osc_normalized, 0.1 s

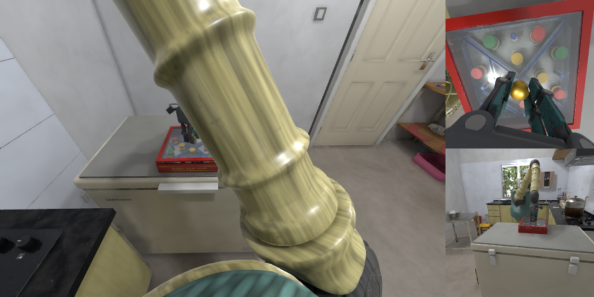R 648 -364 951, -2 0 -100, 41 -91 -1, 29. Base. Head -43 40. Camera 113 -58 1386, 56 -52 -64, -68 -74 0

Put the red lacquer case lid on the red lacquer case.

[0.007, 0.001, -0.004, 0.000, 0.000, 0.000, 0.63, 0.000, 0.000, 0.000, 0.000, 0.000]
